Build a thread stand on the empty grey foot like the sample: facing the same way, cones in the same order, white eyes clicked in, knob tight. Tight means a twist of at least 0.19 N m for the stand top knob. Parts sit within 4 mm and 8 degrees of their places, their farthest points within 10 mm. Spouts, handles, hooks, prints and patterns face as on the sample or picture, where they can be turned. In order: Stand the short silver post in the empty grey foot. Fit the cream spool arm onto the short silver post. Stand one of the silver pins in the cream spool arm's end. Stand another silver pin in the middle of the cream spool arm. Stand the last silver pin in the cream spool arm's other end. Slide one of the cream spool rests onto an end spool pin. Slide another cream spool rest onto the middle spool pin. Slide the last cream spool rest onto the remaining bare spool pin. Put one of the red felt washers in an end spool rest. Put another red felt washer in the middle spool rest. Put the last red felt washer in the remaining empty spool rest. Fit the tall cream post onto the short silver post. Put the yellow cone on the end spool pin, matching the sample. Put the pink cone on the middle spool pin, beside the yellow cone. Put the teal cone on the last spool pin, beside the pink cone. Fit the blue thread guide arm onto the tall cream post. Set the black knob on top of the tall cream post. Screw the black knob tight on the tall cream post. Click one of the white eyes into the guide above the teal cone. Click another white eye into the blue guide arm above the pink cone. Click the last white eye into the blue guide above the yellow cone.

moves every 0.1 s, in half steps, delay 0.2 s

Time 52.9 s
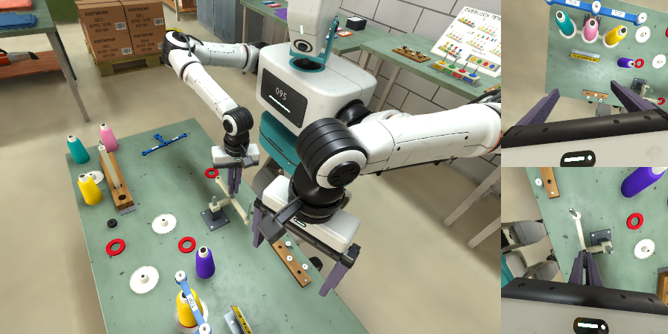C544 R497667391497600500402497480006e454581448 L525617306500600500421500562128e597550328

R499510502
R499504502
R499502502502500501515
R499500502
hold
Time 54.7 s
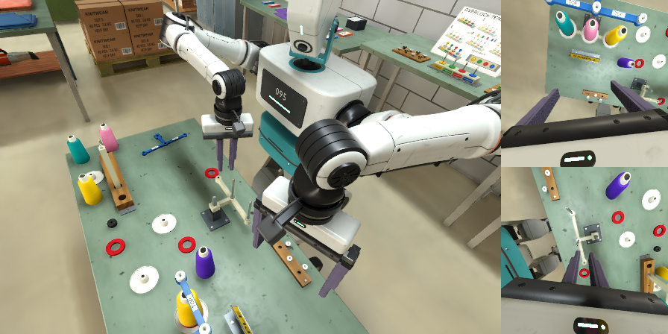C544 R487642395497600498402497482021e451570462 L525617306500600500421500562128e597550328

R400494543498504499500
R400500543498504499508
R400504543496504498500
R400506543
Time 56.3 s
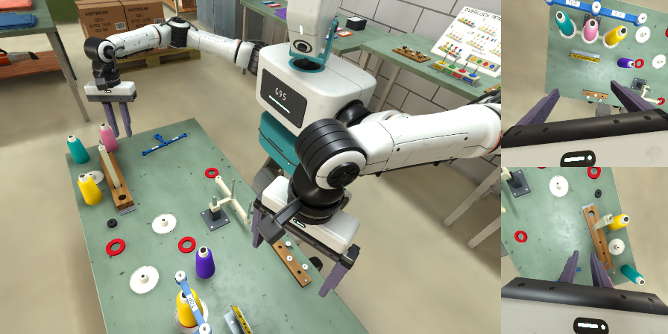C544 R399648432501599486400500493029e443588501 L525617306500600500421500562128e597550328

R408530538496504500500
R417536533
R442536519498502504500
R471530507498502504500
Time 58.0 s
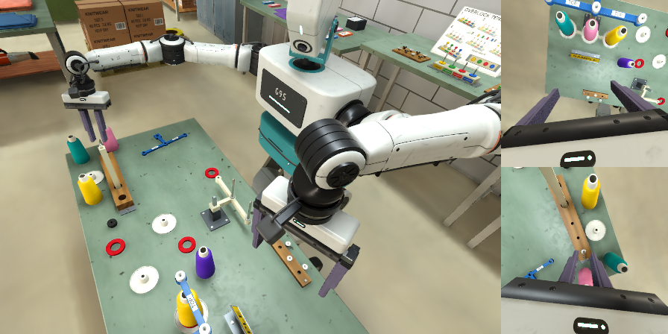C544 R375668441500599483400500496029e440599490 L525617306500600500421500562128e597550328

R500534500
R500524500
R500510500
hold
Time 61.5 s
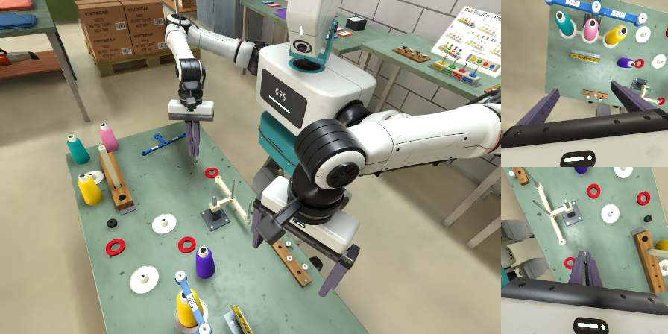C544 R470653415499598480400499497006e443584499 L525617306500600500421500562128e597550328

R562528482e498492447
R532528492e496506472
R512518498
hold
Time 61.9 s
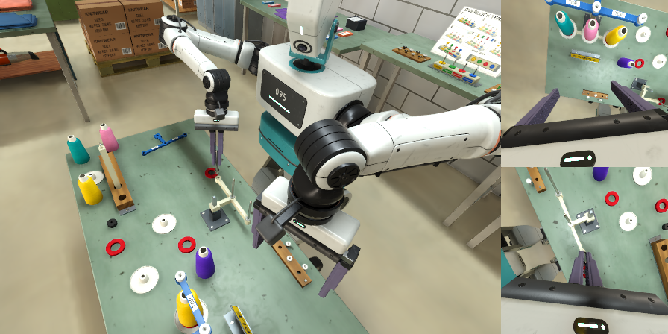C544 R484659411499598479400499497006e442583487 L525617306500600500421500562128e597550328

hold
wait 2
R496504498
R496508498
R498512499
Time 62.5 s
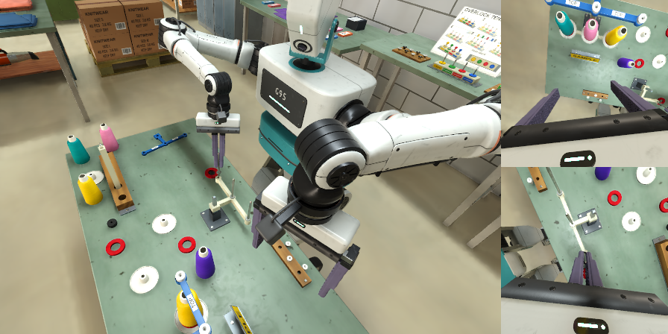C544 R484659411500598479400499497006e442584487 L525617306500600500421500562128e597550328

R500516500497500501500
R499522502
R499526502500500500500
R497530501
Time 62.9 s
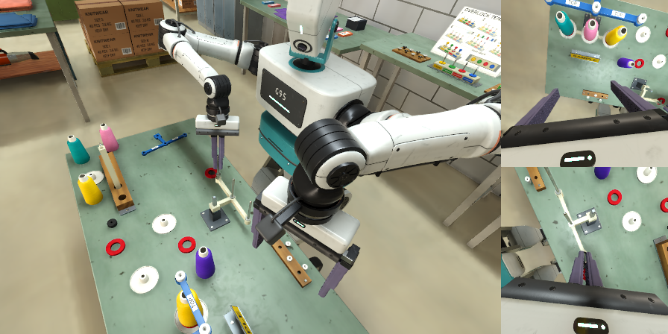C544 R484662411499598478400499497006e442586487 L525617306500600500421500562128e597550328

R497538501
R498542504
R498542506
R498538504
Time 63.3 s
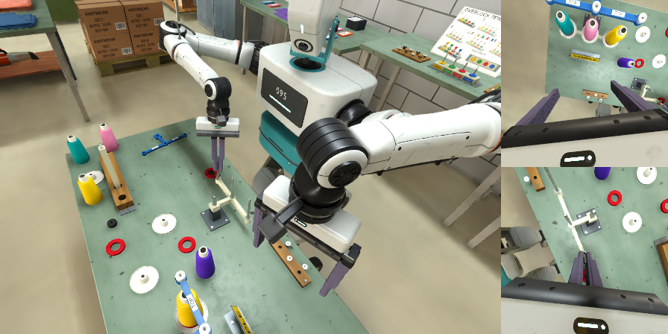C544 R484664411500597477400499497007e441587487 L525617306500600500421500562128e597550328

R498540504
hold
hold
hold
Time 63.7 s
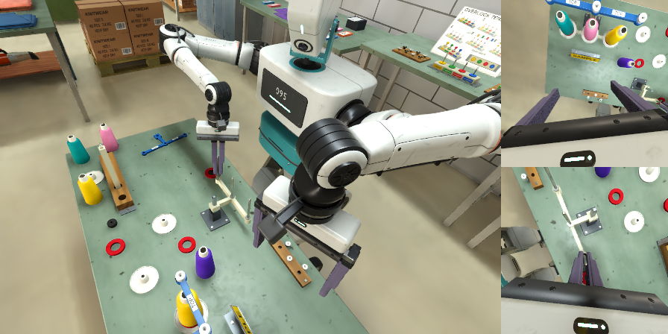C544 R484667410499597476400499497007e441589487 L525617306500600500421500562128e597550328

R500518506
R500512506
R500506506
R498502506504500500515
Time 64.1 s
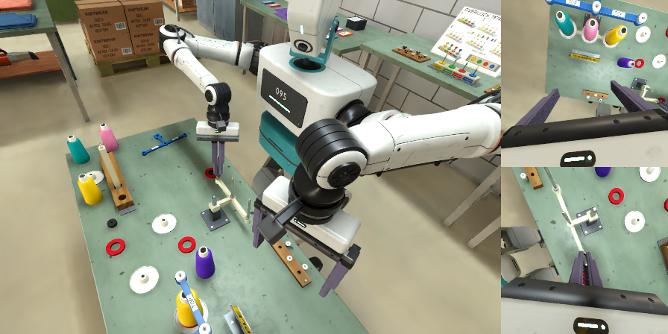C544 R484667410499597477400499497006e441589487 L525617306500600500421500562128e597550328

R499500502
hold
hold
hold
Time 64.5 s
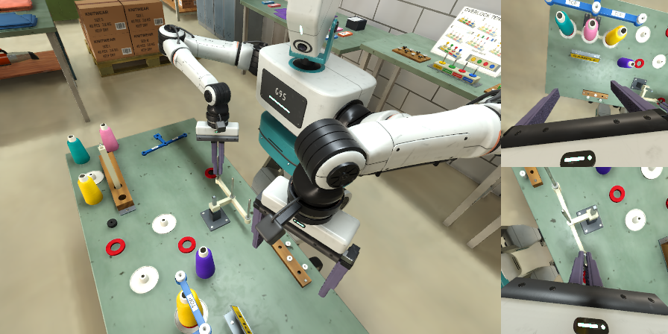C544 R484667411500598478400499497015e441589486 L525617306500600500421500562128e597550328

hold
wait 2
R500484500
R500464500
R499448502e507466509
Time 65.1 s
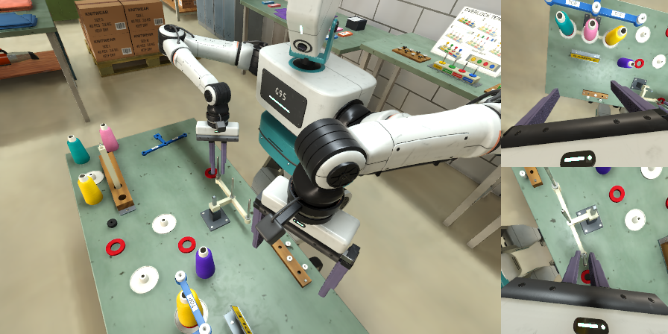C544 R484666411500598478400499497021e441588486 L525617306500600500421500562128e597550328

R500438500
R495432496
R488436488498498499500
R464460467496496498500
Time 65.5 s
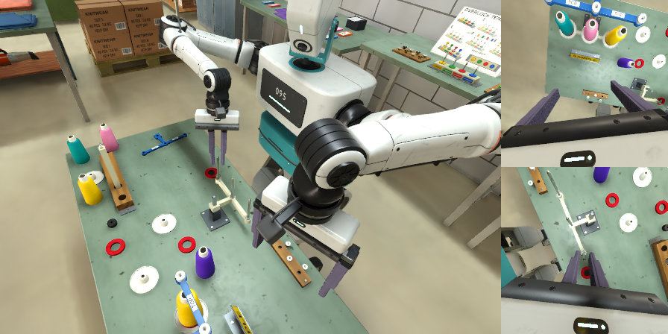C544 R483653411499598478400499497021e443581488 L525617306500600500421500562128e597550328

R438488446496496500524
R427514437496494500500
R427532437494494500500e494526478
R430542438494496500500
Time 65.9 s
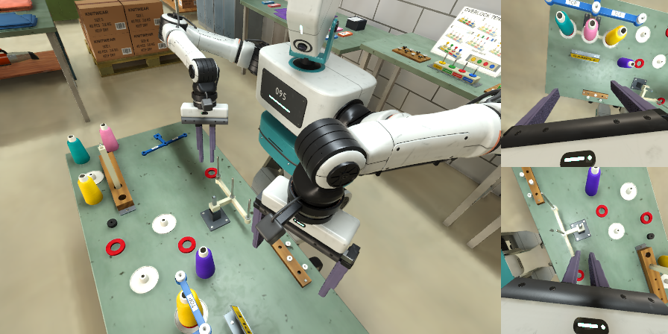C544 R472648401501597476400499493021e442582487 L525617306500600500421500562128e597550328

R430548438494496500500
R431552441494494500500
R433556444493494501500
R438562446493496501500
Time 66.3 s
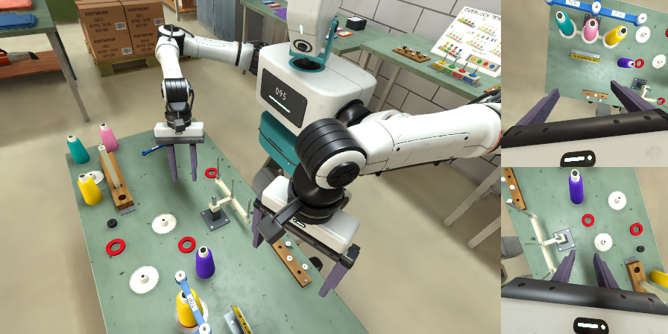C544 R457658387504596472401501489045e441590480 L525617306500600500421500562128e597550328

R445570451493496501500
R454578459493496501500
R467580469496496500500
R482564482496496500500
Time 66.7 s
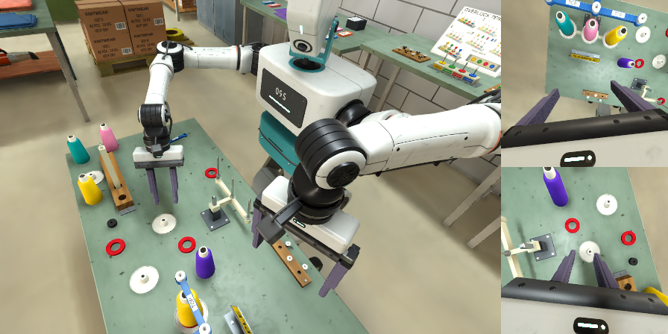C544 R445673377505595468401500486045e441600473 L525617306500600500421500562128e597550328

R494542493
R498520499
R500506500
hold
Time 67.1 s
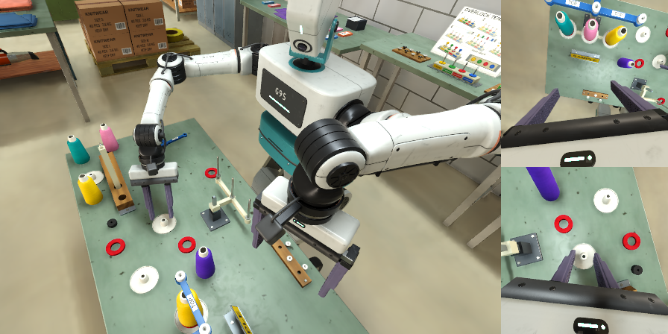C544 R443683374506594466401500484045e442606471 L525617306500600500421500562128e597550328

hold
hold
R500518500
R501534498
R503536499
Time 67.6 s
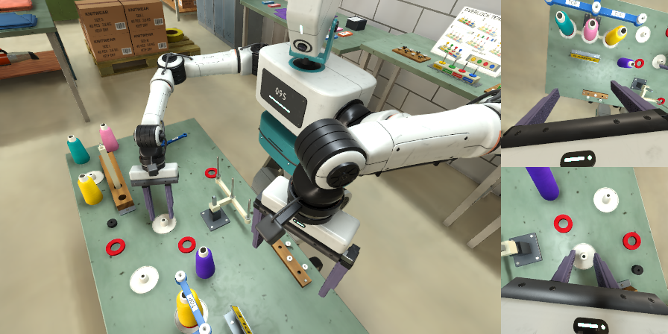C544 R443684374505594466401500484045e442607471 L525617306500600500421500562128e597550328

R500528500
R499516502
hold
R500500500
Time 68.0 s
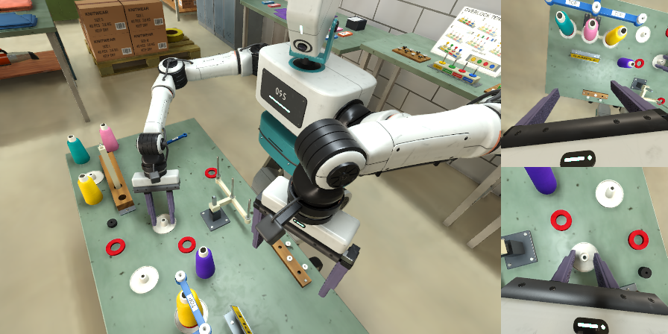C544 R443690374505594466401500484045e443610470 L525617306500600500421500562128e597550328

R500500500500500500460
R500500500500500500460
R500500500500500500460
hold
R500500500500500500474
hold
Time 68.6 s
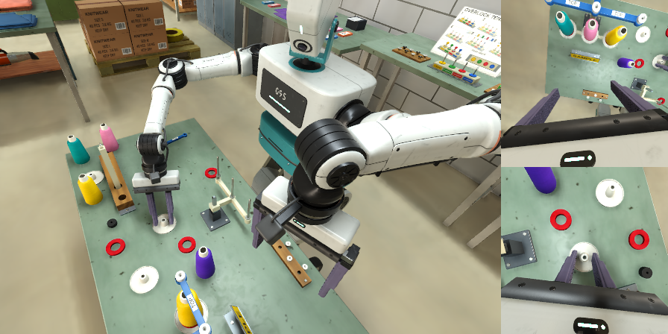C544 R443690374505594466401500484023e443610470 L525617306500600500421500562128e597550328

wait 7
R502480501e497480501
R506456500e496472505
R522430498e496462509
R541416495500498500500e496454505
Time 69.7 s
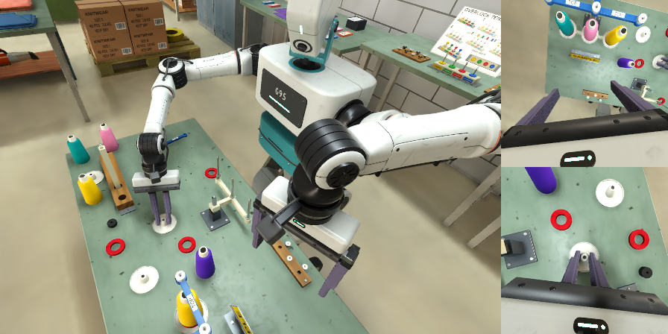C544 R443687374505594466401500484022e442607471 L525617306500600500421500562128e597551328

R559414494
R573424496500498500500
R582432495
R587440493500496500500
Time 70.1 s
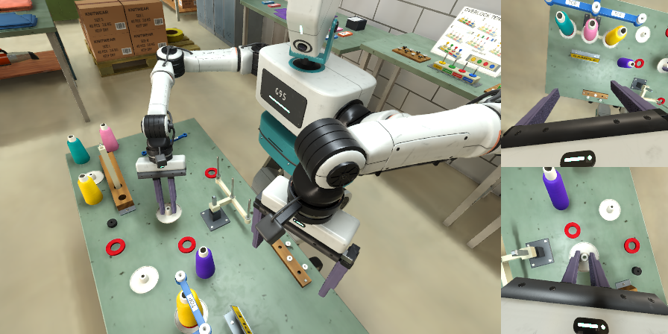C544 R453670374505594466401499483022e442597471 L525617306500600500421500562128e597550328

R590446492
R592448493500498500500
R594452494500498500500
R596456493
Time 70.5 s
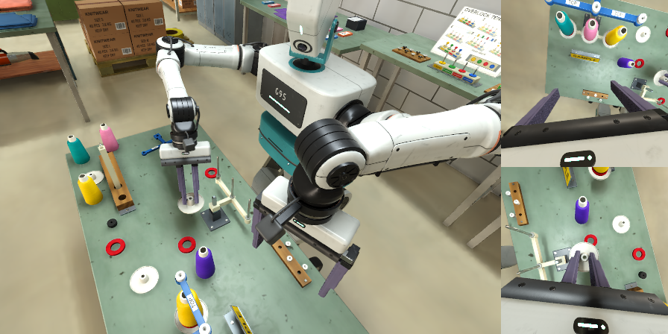C544 R472657372505594466402498482022e444588465 L525617306500600500421500562128e597550328

R598460493500498500500e524460458
R598462493498496499500e529460456
R598472493
R589486494500498500500
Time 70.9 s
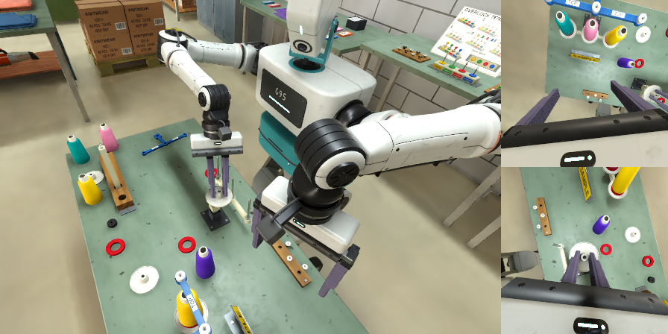C544 R494647371505594465402498480022e450580456 L525617306500600500421500562128e597550328

R561506495
R529520497
R509518499
R502506501498498499500
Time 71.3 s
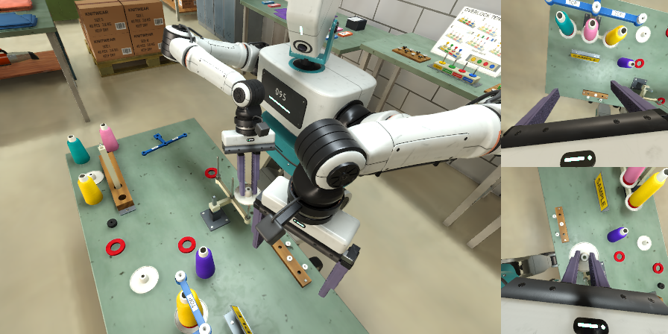C544 R510646370505594465402497479022e455577448 L525617306500600500421500562128e597550328

hold
R500500500500500500500
R500500500
hold
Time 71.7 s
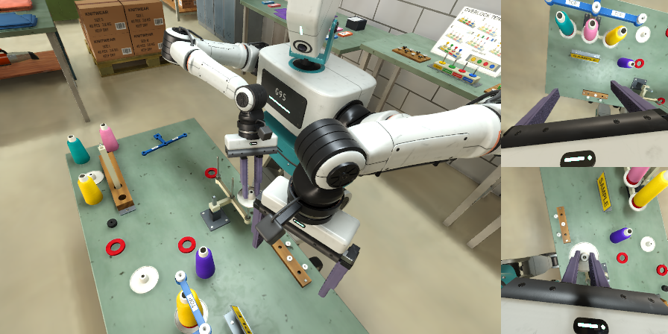C544 R511648370505593465402498478022e455578448 L525617306500600500421500562128e597550328

hold
R497502501
R497508501498500499500
R497512501
R498516499
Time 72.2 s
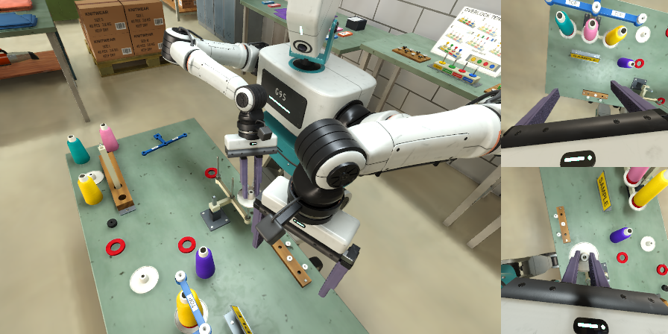C544 R510648371506593464402498479022e454579448 L525617306500600500421500562128e597550328

R500528500
R500542500
R500556500
R501566498
